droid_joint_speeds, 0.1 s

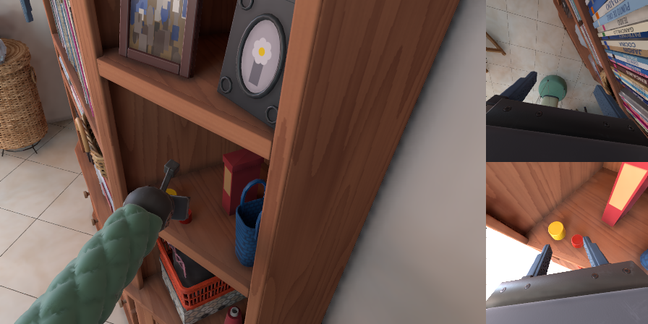R joints 65 121 -73 123 110 -31 -16, 498 -714 104, 73 14 -67, 19 -98 0, 61. L joints 118 14 -97 73 -64 98 -120, 828 -82 341, 0 0 -100, 0 -100 0, 110. Torso joints 610. Camera -59 -995 754, 75 16 -64, 27 -96 7

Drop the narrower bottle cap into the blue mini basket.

[0.28, -0.04, -0.43, -0.10, 0.26, 0.30, -0.53, 0.45, 0.00, 0.01, 0.00, 0.01, 0.00, 0.00, 0.00, 0.00, 0.001]
